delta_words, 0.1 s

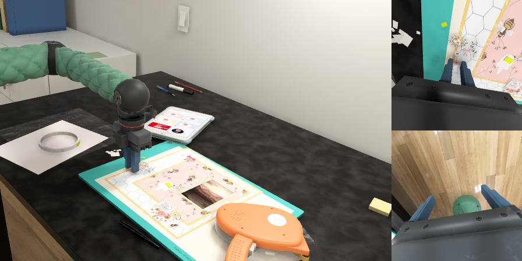R -309 430 129, 0 100 0, -71 0 -71, 110. L -134 577 937, 0 100 0, 71 0 -71, 18. Camera 603, 3 44 90, 100 -8 0

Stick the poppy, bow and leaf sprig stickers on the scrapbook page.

R right 0 tipaway 0 L down 4 tipaway 0
